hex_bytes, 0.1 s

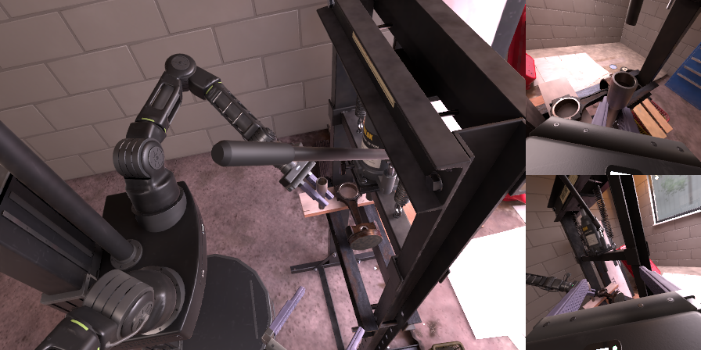R 25 642 165, 60 7 80, 79 7 -60, 110. L 68 856 551, 66 54 -52, -61 0 -79, 20. Camera 1726, -12 78 61, 99 15 0

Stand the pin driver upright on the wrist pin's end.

8008008008008008000008667ED8718C97FB788FFD
